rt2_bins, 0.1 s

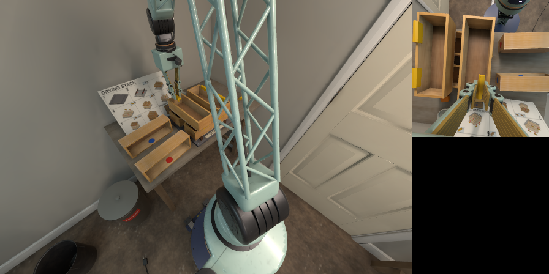R 677 -213 235, 0 -2 -100, 6 100 -2, 17. Base. Camera 36 157 690, 47 -45 -76, -69 -72 0

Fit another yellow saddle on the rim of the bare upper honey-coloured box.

0 128 132 124 129 128 130 239 128 128 128
